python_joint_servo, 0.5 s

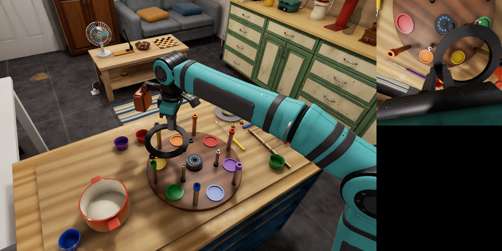R joints -15 10 81 0 88 -25, 739 182 173, 1 0 -100, -65 76 0, 17. Camera 223 486 726, 59 -43 -68, -57 -82 3
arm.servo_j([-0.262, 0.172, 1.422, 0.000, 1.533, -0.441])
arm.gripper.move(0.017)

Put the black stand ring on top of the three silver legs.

arm.servo_j([-0.160, 0.053, 1.622, -0.001, 1.459, -0.594])
arm.gripper.move(0.000)
